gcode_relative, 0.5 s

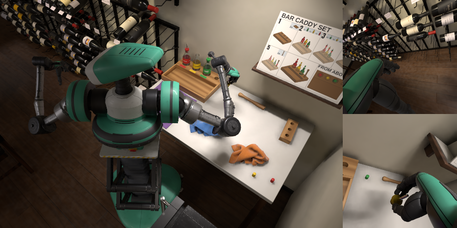R 342 -523 214, 1 0 -100, 46 -89 0, 19, tips 16 30 124, 24 64 125, 6 65 125, -10 43 55, -22 42 50. L 384 456 203, 0 0 -100, -100 0 0, 96, tips 15 12 123, 21 -106 124, 4 -106 125, -13 -107 122, -28 -104 102. Base. Camera -704 -238 1169, 64 3 -77, 3 -100 -1

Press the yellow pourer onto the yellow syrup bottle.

T1 G91 G1 X89.3 Y72.6 Z7.5 A-0.7 B-0.2 C2.0 S4.4
